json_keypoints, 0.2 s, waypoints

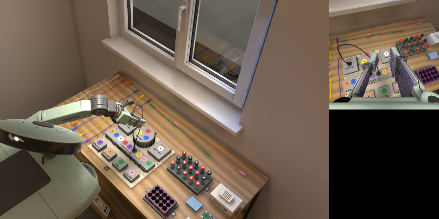R 615 97 1081, 67 -21 -71, -29 -96 1, 28. Base. Camera -35 -650 2170, 52 47 -71, 70 -71 4
{"arm": {"points": [534.9, 122.0, 1166.5, 622.1, 119.3, 1080.8, 608.3, 73.8, 1081.4]}, "base": [0.0, 0.0, 0.000]}

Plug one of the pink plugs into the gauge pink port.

{"arm": {"points": [535.2, 121.4, 1166.3, 622.4, 118.8, 1080.5, 608.6, 73.2, 1081.1]}, "base": [7.5, -12.5, 0.000]}
